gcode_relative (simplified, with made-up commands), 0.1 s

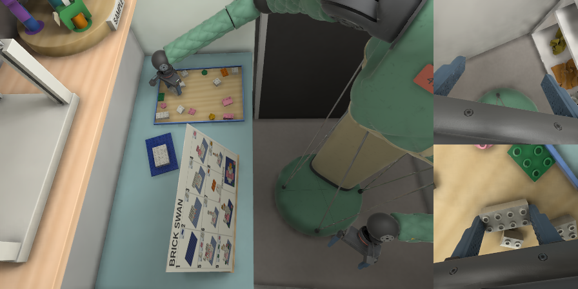R 196 -889 29, 0 0 -100, 6 -100 0, 62. L 361 143 -11, 50 0 -86, 0 -100 0, 110. Base. Camera 595 -147 1049, -26 -33 -91, -62 77 -11

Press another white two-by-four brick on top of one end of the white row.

T1 G91 G1 X9.2 Y6.4 Z8.1 A-0.4 B-0.1 C-1.1 S52.3
